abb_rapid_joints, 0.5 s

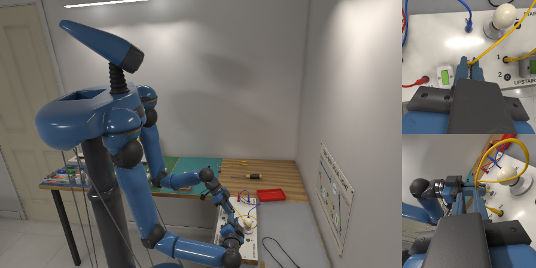R joints 23 3 90 89 -102 -37, 467 -141 132, 19 98 -3, 63 -14 -77, 19. L joints -32 0 115 -3 -82 3, 476 -21 70, 49 -25 -84, -47 -88 -1, 10. Torso joints 675. Base. Camera 332 -1032 888, 2 93 -36, 100 -4 -6
T_ROB_R: MoveAbsJ [22.7,2.9,90.1,88.9,-102.0,-37.2], vmax, fine, tool0;
T_ROB_R: g_MoveTo 19.1;
T_ROB_L: MoveAbsJ [-32.2,-0.2,115.1,-2.9,-81.7,3.5], vmax, fine, tool0;
T_ROB_L: g_MoveTo 10.1;
Set_torso [675.5];
Set_base [0.0,0.0,0.0];

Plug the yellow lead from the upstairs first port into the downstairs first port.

T_ROB_R: MoveAbsJ [22.6,2.9,90.1,88.9,-101.9,-37.2], vmax, fine, tool0;
T_ROB_L: MoveAbsJ [-32.1,-0.6,114.0,-2.8,-80.3,3.4], vmax, fine, tool0;
T_ROB_L: g_MoveTo 0.0;
